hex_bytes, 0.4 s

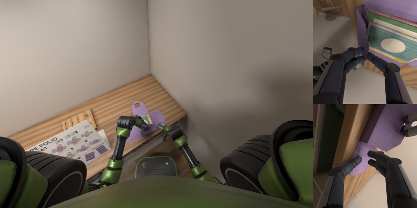R 30 821 307, -59 58 57, -62 -77 14, 13, tips 0 -15 145, 12 15 147, -12 14 146. L -70 775 285, 61 79 -4, -41 35 84, 1, tips 0 9 144, 12 -10 145, -12 -6 144. Base. Camera 1667, 0 85 53, 100 0 0

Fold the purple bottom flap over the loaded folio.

800800800800800800D578008008008008008008008008007EF8687E06E68058ACF7E8008337FF8007D17F78007D5801800800800
